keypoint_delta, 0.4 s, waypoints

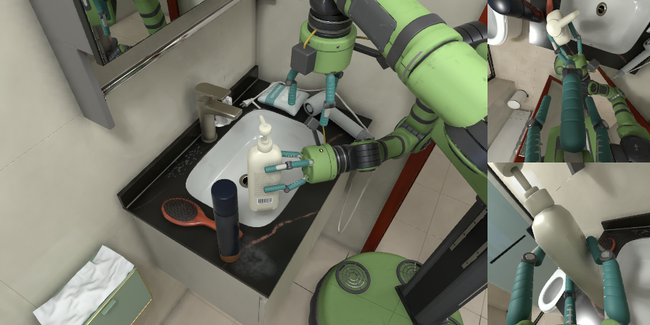R 41 586 484, -98 0 -21, -21 0 98, 65. L 123 405 491, 0 100 0, -20 0 98, 73. Camera 791, -1 75 66, 100 1 0

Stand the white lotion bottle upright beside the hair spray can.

R506516439540501455504501423 L500500500
